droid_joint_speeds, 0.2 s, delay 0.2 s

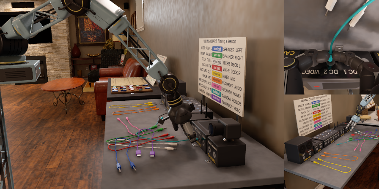R joints 50 68 26 82 -34 17 -92, 798 -426 43, 38 -2 -93, 17 98 5, 4, tips 0 -16 158, 30 126 155, 0 11 161, -30 126 155. Torso joints 643. Camera 285 -1398 469, 29 94 -20, 95 -30 -3

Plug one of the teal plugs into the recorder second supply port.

[-0.01, 0.01, 0.00, -0.01, 0.00, 0.00, 0.00, 1.00, 0.000, 0.000, 0.000, 0.000, 0.000, 0.000, 0.000, 0.000, 0.000, 0.000, 0.000, 0.000, 0.000]
